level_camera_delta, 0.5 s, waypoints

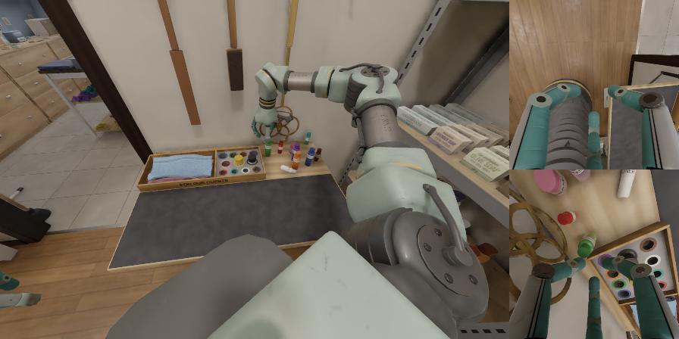R 42 424 607, -2 99 13, -78 6 -62, 29, tips 0 -23 146, 19 11 146, -19 11 146. L -457 400 41, -11 98 14, -58 -18 79, 48, tips 0 32 147, 27 -16 147, -28 -16 147. Base. Head -36 46. Camera 544, 0 72 69, 100 0 0

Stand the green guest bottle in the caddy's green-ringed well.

R522500513503503500501t500500501i501501501m499500501 L500500500500500500501t500500500i500500500m501501500 B500500500
